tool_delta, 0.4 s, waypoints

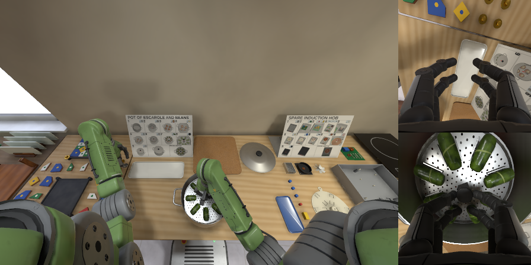R 37 698 205, 0 100 0, -96 0 29, 26, tips 18 -21 148, 18 22 147, -18 15 145, -18 -13 145. L -405 636 343, 0 100 0, -21 0 98, 29, tips 19 22 146, 18 -23 146, -18 -22 146, -18 22 146. Base. Head 0 49. Camera 827, 0 76 65, 100 0 0

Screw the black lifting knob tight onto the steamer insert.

R500500501500500500482t500535481i499453471m500463477r500536477 L500500500500500500501t500500500i500500500m500500500r500499500 B500500500 E499500
